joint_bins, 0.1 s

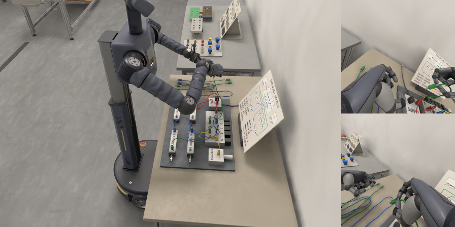R joints 60 13 -78 102 33 -54 64, 475 171 215, -3 41 -91, 82 53 21, 0, tips 18 37 105, 19 56 107, 7 45 64, -10 42 56, -22 42 51. L joints -32 57 2 114 130 -8 -1, 441 285 163, 36 -88 -31, -91 -41 8, 13, tips 17 -27 106, 18 -67 108, 6 -44 74, -10 -40 66, -21 -39 60. Torso joints 780. Base. Camera 508 -1379 1250, -16 73 -66, 98 17 -4

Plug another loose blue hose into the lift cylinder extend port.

128 143 128 141 131 126 126 0 128 128 128 128 128 128 128 128 128 128 128 128 128 128 128 121 124 116 136 127 161 124 35 128 128 128 128 128 128 128 128 128 128 128 128 128 128 128 128 128 128 128
